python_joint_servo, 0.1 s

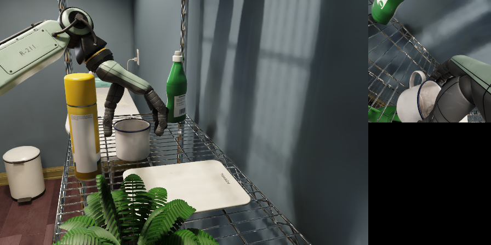R joints 58 54 59 -34 -93 31, 372 -690 66, -25 6 -97, -21 -98 0, 100, tips 20 -4 149, 27 115 150, 5 116 150, -16 117 145. Torso joints 749. Camera -269 -542 329, 86 -38 -35, -39 -92 3
arm.servo_j([1.016, 0.948, 1.038, -0.601, -1.618, 0.534])
arm.gripper.move(0.100)
arm.move_thumb(0.020, -0.004, 0.149)
arm.move_index(0.027, 0.115, 0.150)
arm.move_middle(0.005, 0.116, 0.150)
arm.move_ring(-0.016, 0.117, 0.145)
torso.move(0.749)

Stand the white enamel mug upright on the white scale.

arm.servo_j([1.020, 0.927, 1.042, -0.599, -1.600, 0.542])
arm.gripper.move(0.093)
arm.move_thumb(0.020, 0.000, 0.149)
arm.move_index(0.027, 0.111, 0.150)
arm.move_middle(0.005, 0.111, 0.150)
arm.move_ring(-0.016, 0.112, 0.145)
